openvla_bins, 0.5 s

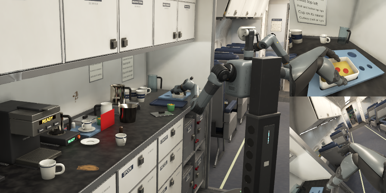R 797 -373 2906, -79 29 55, 53 -16 84, 96, tips 17 -13 122, 29 106 123, 6 107 125, -18 107 121. L 294 -26 3047, 23 53 82, 91 19 -38, 71, tips 19 -5 125, 26 -80 127, 6 -105 124, -14 -43 56. Base. Camera 664, 0 -98 -21

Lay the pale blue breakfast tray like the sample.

128 128 128 128 128 128 255 128 128 128 128 128 128 128 128 128 128 128 128 128 128 128 128 128 128 231 128 159 129 128 119 127 128 105 128 128 129 131 128 128 128
